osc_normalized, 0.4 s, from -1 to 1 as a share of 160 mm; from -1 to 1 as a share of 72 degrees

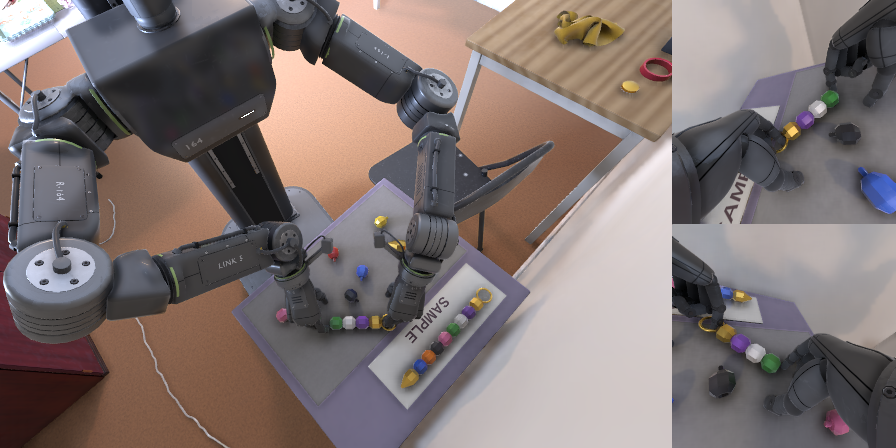R 491 -36 18, 14 23 -96, 86 -51 0, 27, tips 13 12 104, 13 66 106, 5 37 59, -8 34 52, -18 33 47. L 554 75 16, -21 -13 -97, -71 71 6, 26, tips 13 -12 105, 12 -66 106, 5 -37 62, -9 -34 55, -18 -33 50. Base. Camera 660 -50 711, -42 19 -89, 57 82 -9

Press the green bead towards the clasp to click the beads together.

[0.014, 0.082, -0.001, 0.031, -0.015, 0.034, 0.35, 0.000, 0.000, 0.000, 0.000, 0.000, 0.000, 0.000, -0.003, 0.010, 0.003, -0.002, 0.008, -0.004, 0.001, 0.006, -0.035, -0.037, -0.038, -0.002, -0.002, 0.001, 0.34, 0.000, 0.000, 0.000, 0.000, 0.000, 0.000, 0.000, 0.000, 0.000, 0.000, 0.000, 0.000, 0.000, 0.000, 0.000, 0.000, 0.000, 0.000]
